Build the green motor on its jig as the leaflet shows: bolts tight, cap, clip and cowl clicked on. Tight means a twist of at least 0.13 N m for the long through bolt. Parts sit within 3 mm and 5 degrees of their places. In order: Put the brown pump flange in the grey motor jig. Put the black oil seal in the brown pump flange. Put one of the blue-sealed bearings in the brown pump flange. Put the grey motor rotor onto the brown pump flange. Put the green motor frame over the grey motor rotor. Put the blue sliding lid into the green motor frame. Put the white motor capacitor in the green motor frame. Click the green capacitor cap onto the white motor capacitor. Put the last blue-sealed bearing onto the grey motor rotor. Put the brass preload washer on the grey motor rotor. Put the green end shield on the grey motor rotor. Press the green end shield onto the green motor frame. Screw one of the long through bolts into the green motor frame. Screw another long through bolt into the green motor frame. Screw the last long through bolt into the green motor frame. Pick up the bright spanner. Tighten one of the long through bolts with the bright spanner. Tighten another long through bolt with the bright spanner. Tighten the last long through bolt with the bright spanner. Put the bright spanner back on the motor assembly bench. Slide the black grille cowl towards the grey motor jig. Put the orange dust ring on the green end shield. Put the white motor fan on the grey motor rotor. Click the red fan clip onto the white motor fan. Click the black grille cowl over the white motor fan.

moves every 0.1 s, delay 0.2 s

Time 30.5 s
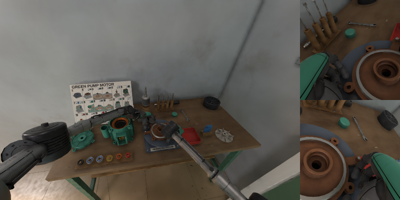C536 R528641350495600503556500583020t517523607i517571608m506544569r490541561l479539555e568598259 L497642371534592478444501417019t517477607i517429608m506457570r490460561l478460555e425569297

Rr500500502l500500502 Lr500500502
Rm500500501 Lr500500502
Ll501500501
R500491500 L500491500
R500477500500499500500 L500479500
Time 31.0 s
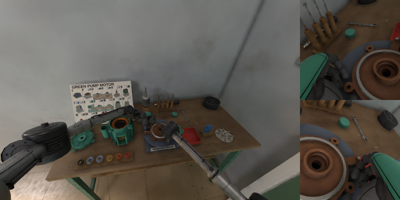C536 R528641350495600503556500583019t517523607i517570608m506544574r490541566l478539559e568598259 L497642371533592478444500417019t517477607i517429608m506456574r490460565l478460559e425569297

R505463496500497500500 L500471500
R513457489500493499500 L500473498
R521457481500490499500 L500482499
R527459476499488499500e537494487 L500491499
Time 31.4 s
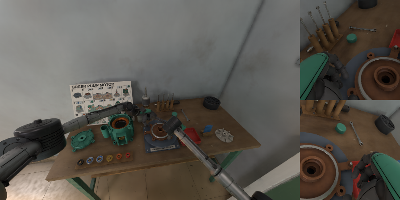C536 R530629348496600503552499585019t517524607i517570608m506544574r490541566l478539559e572597259 L497633371534592478445501417019t517477607i517429608m506456574r490460566l479460559e421565297

R529461474499487499500e539491486
R529461474499486499500
R529461474499486499500
R529461474499486499500
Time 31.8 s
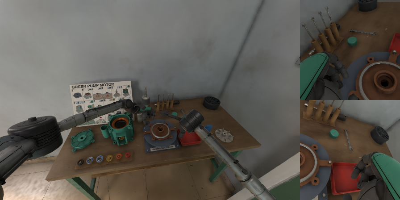C536 R539615340496600503539499592019t517524607i517570608m506544574r490541566l478539559e583594255 L497631371534592478445501417019t517477607i517429608m506456574r490460566l479460559e419564297

R529461474499486499500
R529461474499486498500
R529461475499487498500
R527462475499487499500
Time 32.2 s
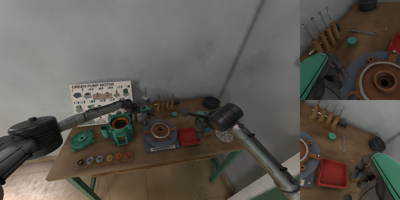C536 R553597329498600502519498598019t517524607i517570608m506544574r490541566l478539559e600588247 L497631371534592478444501417019t517477607i517429608m506456574r490460566l479460559e419564297

R525466478499488499500 L500500500
R522471480499490499500
R518476484499492499500
R514481487499493500500
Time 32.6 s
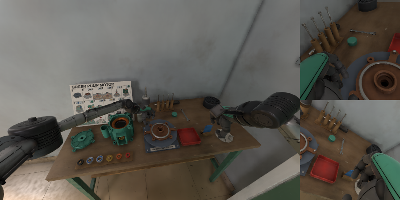C536 R563583320500600501503499600019t517524607i517570608m506544574r490541566l478539559e609581240 L497631371534592478444501417019t517477607i517429608m506456574r490460566l479460559e420564297

R509487492499495500500
hold
hold
hold
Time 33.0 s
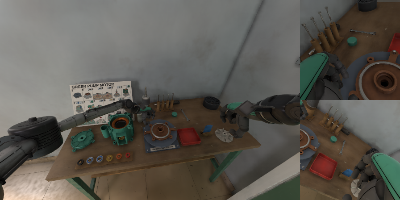C536 R567578316500600501496499600019t517524607i517570608m506544574r490541566l478539559e611578238 L497631371534592478444501417019t517477607i517429608m506456574r490460566l479460559e420564297

hold
hold
R501500500
hold
hold
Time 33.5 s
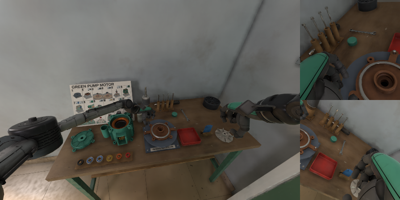C536 R567578316500600501496499600019t517524607i517570608m506544574r490541566l478539559e611578238 L497631371534592478444501417019t517477607i517429608m506456574r490460566l479460559e420564297

R500500500
Lt500500501i500499502m500500501
Lt501506509i500491511m499499513
Lt501518516i502478517m499488534
Lt501529514i503471512m499458546
Lt498527507i507478504m501446534
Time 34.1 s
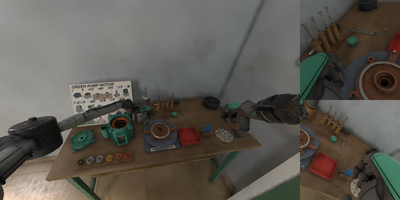C536 R567578316500600500496499600019t517524607i517570608m506544574r490541566l478539559e611578237 L497631371534592478444501417026t518481613i516422616m506457583r490460566l479460559e420564297

Lt498516501i503490500m501453515
Lt498507499i503497500m501474502
Lt499502499
hold
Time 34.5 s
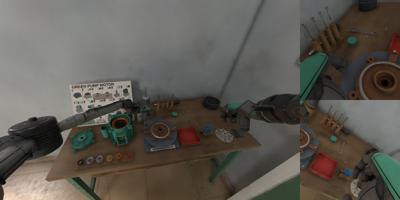C536 R567578316500600500496499600019t517524607i517570608m506544574r490541566l478539559e611578237 L497631371534592478444501417096t516511623i522395624m506400626r490460566l479460559e420564297

hold
Le502511495
L500499500e504520492
Le506523490
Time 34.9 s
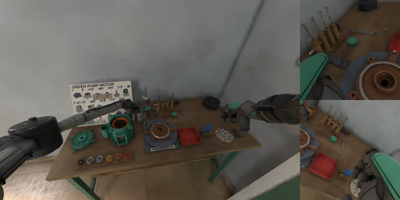C536 R567578316500600500496499600019t517524607i517570608m506544574r490541566l478539559e611578237 L497631371534592478444501417096t516512623i523396625m506394626r490460566l479460559e420565297

Le507521490
Le509521490
L500500500e511521490
Le513520490
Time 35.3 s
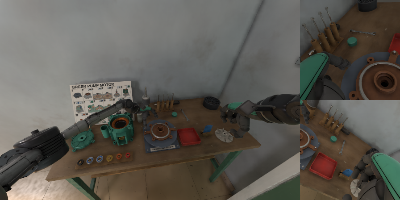C536 R567578316500600501496499600019t517524607i517570608m506544574r490541566l478539559e611579237 L497631371534592478444500417096t516512623i523396625m506394626r490460566l479460559e423574293

L500499501e514519490
Le516518490
Le518517490
L499500500e515513492
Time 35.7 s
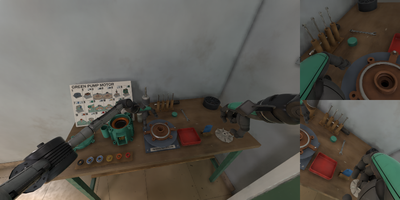C536 R567578316500600500496500600019t517524607i517570608m506544574r490541566l478539559e611578238 L497631371534592478444500417096t516512623i523396625m506394626r490460566l479460559e428582289

Le508507495
hold
hold
hold
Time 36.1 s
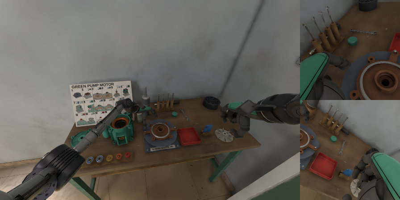C536 R567578316500600501496499600019t517524607i517570608m506544574r490541566l478539559e611578238 L497631371533592478444500417096t516512623i523396625m506394626r490460566l479460559e432585287

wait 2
L500484500t499491502i501502501m500503500
L500467500t499486502i501508501m500508500
L497452499501499500500t500484501i500511500m500511500
L493450495500498501500t500488500i500510499m500511500
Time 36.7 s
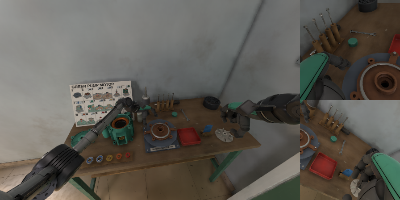C536 R567578316500600500496500600019t517524607i517570608m506544574r490541566l478539559e611578237 L497627371534592478444500417096t515507624i524398626m506395626r490460566l479460559e432585287

L481455488500496502500t500489500i500509500m500511500
L468467482500493504500t500492500i500511500m500512500
L456483476501491505500t500492500i500512500m500512500
L452493473501490506500i500510500m500511500
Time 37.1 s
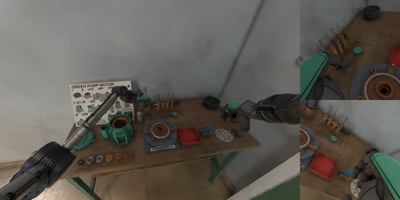C536 R567578316500600500496500600019t517524607i517570608m506544574r490541566l478539559e611578237 L490607367532593481449500414061t515489625i524414626m506412626r490460566l479460559e422583286

L450499472500489506500i500505500m500505500
L451501472500489506500t500497500m500504500
R500500500 L451502472500489506500t500494499i500504499m500504499
L451501472501489507500t500499500i500501500m500502500
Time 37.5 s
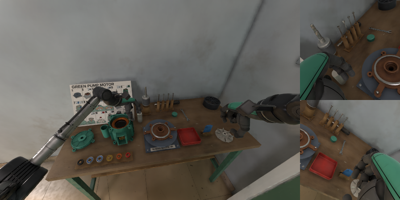C536 R567578316500600500496500600019t517524607i517570608m506544574r490541566l478539559e611578238 L471605357527596487463498407046t515484624i524424626m506422626r490460566l479460559e405584273

L450501472501489507500i500499500
L450501472500489506500
L450502472500489506500
L450501472500489507500
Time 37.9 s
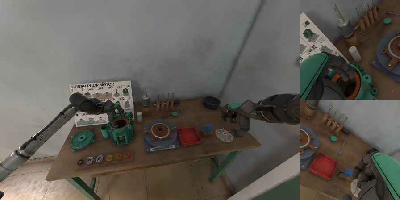C536 R567578316500600500496499600019t517524607i517570608m506544574r490541566l478539559e611578238 L452605346520598493478497402043t515482624i524424625m506424626r490460566l479460559e390580258

L450501472501489507500
L450501472501489507500
L451501472500489506500
L450502473500488507500
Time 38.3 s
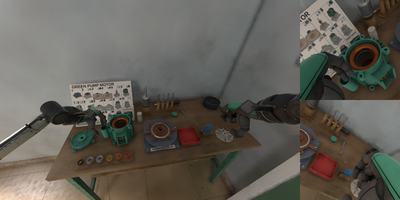C536 R567578316500600500496499600019t517524607i517570608m506544574r490541566l478539559e611578238 L432605334512599498493498400044t515483624i524424625m506424626r490460566l479460559e380570240

L450504473500488507500
L451510473500489507500
L458523476500490506500
L467537482500492505500
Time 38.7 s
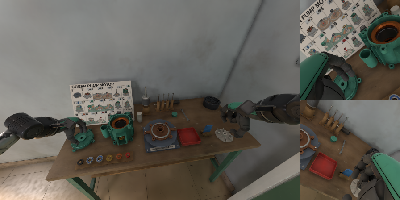C536 R567578316500600500496500600019t517524607i517570608m506544574r490541566l478539559e611578238 L413607324504600500509500400044t515483624i524424625m506424626r490460566l479460559e383574221

L480547490
L491550496
L498547499500499501500
L500540500
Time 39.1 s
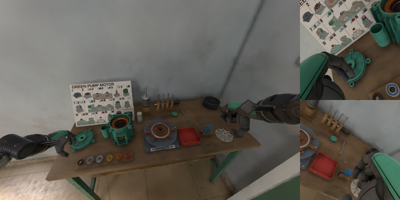C536 R567578316500600501496499600019t517524607i517570608m506544574r490541566l478539559e611579238 L404621319500600500516500401044t515483624i524424625m506424626r490460566l479460559e387577212

L500532500
L500524500
L500513500
L500505499
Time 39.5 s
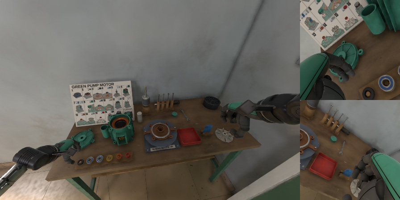C536 R567578316500600501496499600019t517524607i517570608m506544574r490541566l478539559e611578238 L403636319499600500516500401044t515483624i524424625m506424626r490460566l479460559e391580211

hold
hold
hold
L501513499
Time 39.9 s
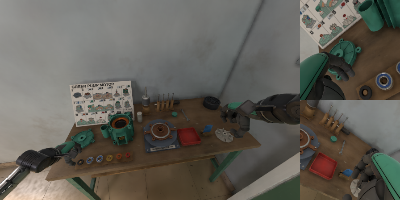C536 R567578316500600501496499600019t517524607i517570608m506544574r490541566l478539559e611578238 L403639318499600500517500401044t515483624i524424625m506424626r490460566l479460559e392581211

L503526497
L503530497e506506500
L501524499
L500514500
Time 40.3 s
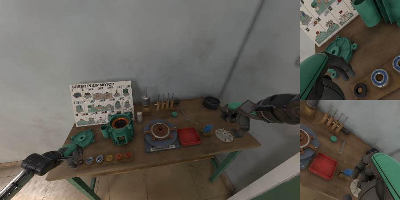C536 R567578316500600500496500600019t517524607i517570608m506544574r490541566l478539559e611578238 L404647317499600500517500401044t515483624i524424625m506424626r490460566l479460559e394583211

hold
hold
hold
Lt500495500i500505500m500506500
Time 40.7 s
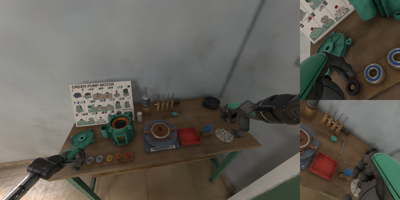C536 R567578316500600500496500600019t517524607i517570608m506544574r490541566l478539559e611579238 L404651318499600500517500401044t515483624i524424625m506424626r490460566l479460559e394584212

hold
Lt500495500i500505500m500506500
Lt500496500i500505500m500506500
Lt500496500i500505500m500506500
Lt500496500i500505500m500506500
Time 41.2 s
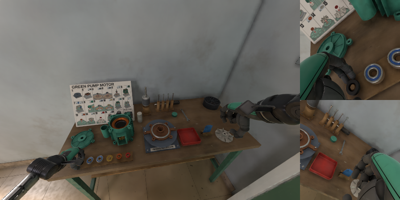C536 R567578316500600501496499600019t517524607i517570608m506544574r490541566l478539559e611579238 L404651317499600500517500401031t515477625i524430625m506432626r490460566l479460559e394584212

Lt500495500i500505500m500503500
Lt500498500i500501500m500500499
Lt500495499i500502499m500504498
Lt501490497i499505498m500506497r500500497l500500498
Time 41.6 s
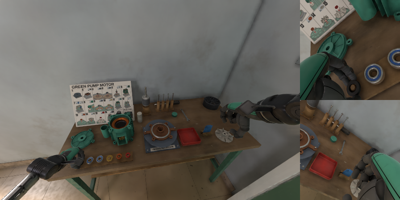C536 R567578316500600501496499600019t517524607i517570608m506544574r490541566l478539559e611579237 L404650318499600500517500401025t515474625i524434626m506435626r490460566l479460559e394584212

Lt501491498m500506498
Lr500500497l500500497
Lr500500497
Ll501499498
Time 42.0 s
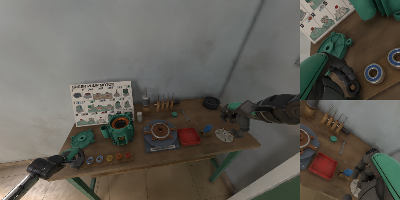C536 R567578316500600500496499600019t517524607i517570608m506544574r490541566l478539559e611579237 L404651317499600500517500401023t515473624i524434625m506436625r490460563l479460557e394584211

Lr500500497l501499498
hold
Lr500500497l500500498
hold
Lr499499498l500500498
hold
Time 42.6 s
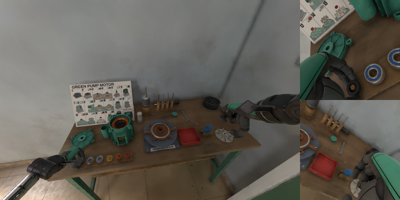C536 R567578316500600500496499600019t517524607i517570608m506544574r490541566l478539559e611579237 L404651318499600500517500401023t515473624i524434625m506436625r491460559l479459553e394584212

hold
L500488500r500499499l500499499
L500475500
L499460499
L500451499t500491497r500498499
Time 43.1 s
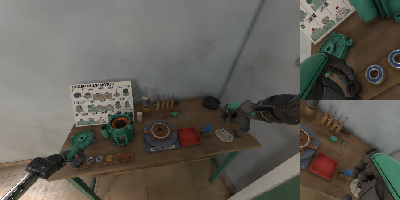C536 R567578316500600500496500600019t517524607i517570608m506544574r490541566l478539559e611579237 L404646318499600500517501401023t515473624i524434625m506436625r490458557l478459551e393583211

L501445500t500489497i499505499m500505498
L506444502t501488497i499506499m500506498
L518450507e487492516
L532459513
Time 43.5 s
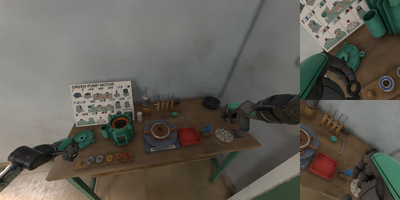C536 R567578316500600501496499600019t517524607i517570608m506544574r490541566l478539559e611579238 L405625318499600501517501401023t515473624i523434625m506436625r490457556l478458551e389578211

L545475518
L551488521
L554496522500501500500
L554498522
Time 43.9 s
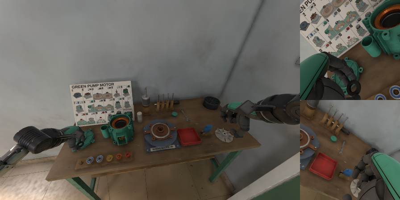C536 R567578316500600501496499600019t517524607i517570608m506544574r490541566l478539559e611578238 L421614324499600500517500401023t515473624i523434625m506436625r490457556l478458551e385578226

L555499521
L555499521
L556499522
L556499522
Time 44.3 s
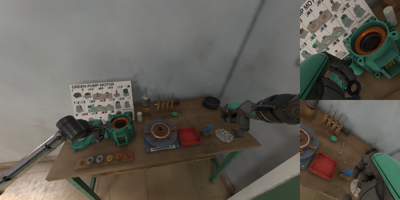C536 R567578316500600501496499600019t517524607i517570608m506544574r490541566l478539559e611578238 L442614333498600500517500401023t515473624i523434625m506436625r490457556l478458551e391585247

L556498521
L556498521
L556499521
L555499521
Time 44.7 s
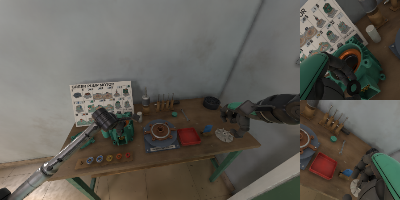C536 R567578316500600501496499600019t517524607i517570608m506544574r490541566l478539559e611578238 L465614342499600500516500401023t515473624i523434625m506436625r490457556l478458551e410593263

L554499520
L554499521
L554499521
L555500521e542486526
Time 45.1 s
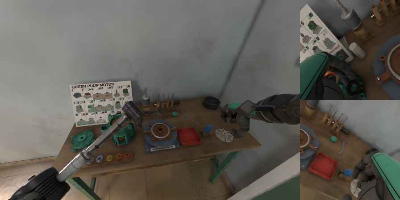C536 R567578316500600501496499600019t517524607i517570608m506544574r490541566l478539559e611578238 L484614349498600500516500401023t515473624i523434625m506436625r490457556l478458551e424594273

L553505520e536481525
L546511518e534483519
L531522512
L515531506
